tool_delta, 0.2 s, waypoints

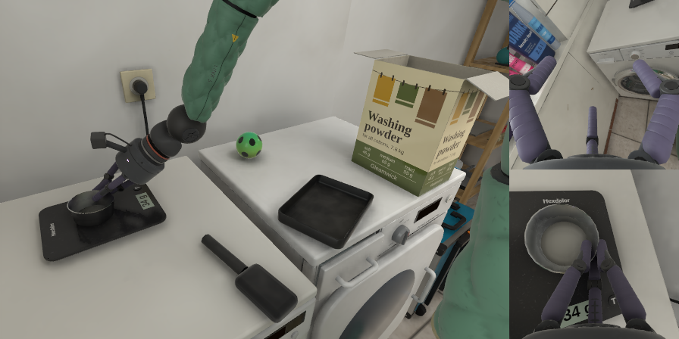R -313 385 521, -77 62 -14, -58 -59 56, 9. L 107 168 -98, -86 29 43, 46 5 89, 102. Camera 429, 2 51 86, 100 -4 0

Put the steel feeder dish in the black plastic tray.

R506505478499500500491 L500499500500500500500
